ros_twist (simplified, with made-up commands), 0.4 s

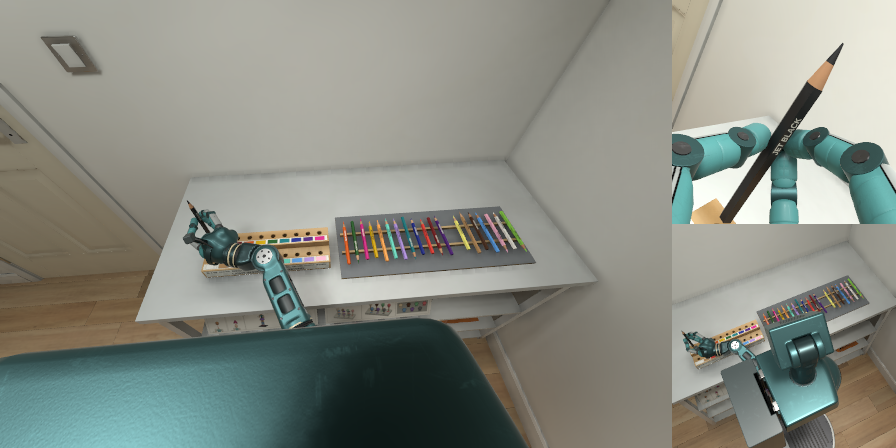R -289 549 176, -57 82 0, 82 57 0, 8, tips 0 -19 152, 7 4 152, -8 4 152. Base. Head 85 52. Camera 36 75 717, 5 61 -79, 100 -9 0

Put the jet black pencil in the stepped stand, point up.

twist: {linear: {x: 0.003, y: -0.001, z: -0.008}, angular: {x: 0.00, y: 0.00, z: 0.00}}
gripper: {position: 0.000}
thumb: {thumb_x: 0.000, thumb_y: 0.000, thumb_z: 0.000}
index: {index_x: 0.000, index_y: 0.000, index_z: 0.000}
middle: {middle_x: 0.000, middle_y: 0.000, middle_z: 0.000}
cmd_vel: {linear: {x: 0.000, y: 0.000}, angular: {z: 0.000}}
head: {pan: 0.00, tilt: 0.00}
